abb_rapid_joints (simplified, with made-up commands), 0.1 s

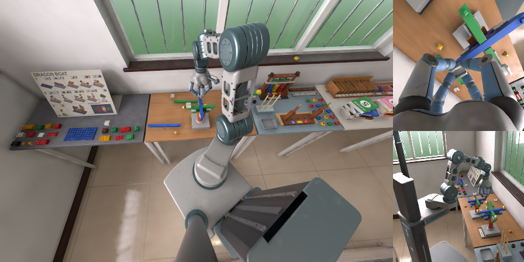R joints 67 -52 10 115 0 55 -79, 447 -241 946, 0 0 -100, 44 90 0, 24, tips 0 -21 156, 21 0 157, 0 22 156, -22 0 156. Torso joints 576. Base. Head -36 61. Camera -7 124 1530, 39 -29 -88, -59 -80 0
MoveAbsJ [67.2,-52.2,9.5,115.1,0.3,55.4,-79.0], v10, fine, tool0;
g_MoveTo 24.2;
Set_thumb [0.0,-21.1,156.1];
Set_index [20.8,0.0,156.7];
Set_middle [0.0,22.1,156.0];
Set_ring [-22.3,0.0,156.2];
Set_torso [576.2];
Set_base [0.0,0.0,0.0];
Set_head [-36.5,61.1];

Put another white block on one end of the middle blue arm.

MoveAbsJ [67.2,-52.2,9.9,115.1,0.1,55.3,-80.1], v20, fine, tool0;
g_MoveTo 9.5;
Set_thumb [0.0,-15.1,153.7];
Set_index [9.8,0.0,152.0];
Set_middle [0.0,12.1,151.6];
Set_ring [-11.9,0.0,151.9];
